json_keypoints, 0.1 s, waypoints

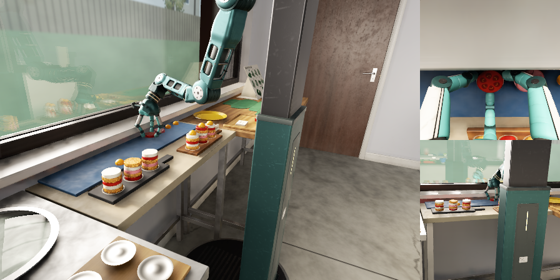R 477 -30 26, 0 0 -100, -45 -89 0, 49, tips 0 -34 152, 30 17 152, -26 15 152. Base. Camera -292 851 426, 43 -83 -35, -88 -47 4
{"arm": {"points": [476.7, -30.6, 145.8, 492.9, 0.5, 25.9, 461.3, -61.3, 25.7], "thumb": [0.0, -34.2, 152.1], "index": [29.9, 17.2, 152.1], "middle": [-26.4, 15.2, 151.6]}, "base": [0.0, 0.0, 0.000]}

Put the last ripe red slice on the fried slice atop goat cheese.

{"arm": {"points": [476.5, -30.5, 145.8, 489.2, -6.0, 25.9, 464.8, -54.7, 25.8], "thumb": [0.0, -26.4, 150.4], "index": [20.3, 11.5, 149.6], "middle": [-21.0, 11.6, 149.9]}}
